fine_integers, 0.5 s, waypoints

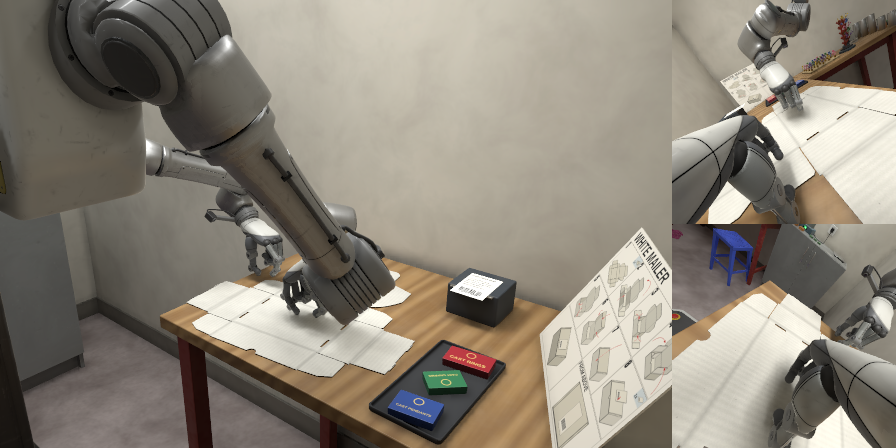R 527 -24 25, 0 -21 -98, -2 98 -21, 25, tips 15 23 122, 17 80 124, 6 47 80, -11 43 71. L 609 191 26, -12 -24 -96, -2 97 -24, 24, tips 15 -23 122, 17 -78 123, 7 -47 80, -11 -44 71. Base. Camera -252 -733 618, 73 59 -34, 63 -78 1
52665,-2367,2536,241,-31234,3307,2481,1516,2284,12180,1652,8047,12384,636,4722,7985,-1081,4340,7111,60898,19086,2578,102,-29970,3631,2357,1514,-2284,12206,1685,-7840,12334,654,-4682,7987,-1063,-4353,7131,0,0,0

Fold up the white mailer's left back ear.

52665,-2367,2536,81,-31255,3242,2445,1561,2263,12185,1660,7891,12372,631,4738,7970,-1060,4335,7170,60865,19103,2508,105,-29966,3638,2391,1555,-2236,12208,1700,-7818,12314,639,-4734,7984,-1060,-4355,7117,1281,-3198,744
